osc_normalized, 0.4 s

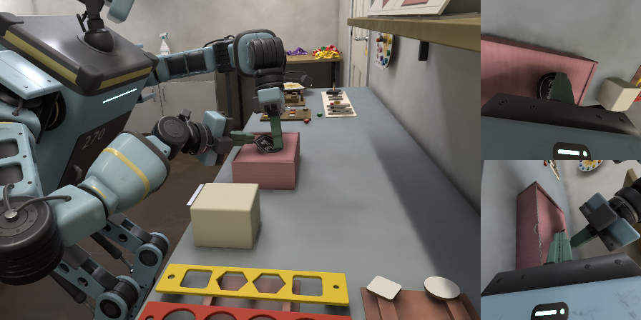R 525 -57 92, 64 73 -23, 32 2 95, 0. L 595 -58 79, 14 -30 -94, 0 -95 31, 0. Base. Camera 687 -851 349, -21 91 -36, 98 20 -7

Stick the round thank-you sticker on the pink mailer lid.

[-0.057, -0.015, 0.031, 0.000, 0.000, 0.000, 0.80, 0.000, 0.000, 0.000, 0.000, 0.000, 0.000, 1.00, 0.000, 0.000, 0.000]
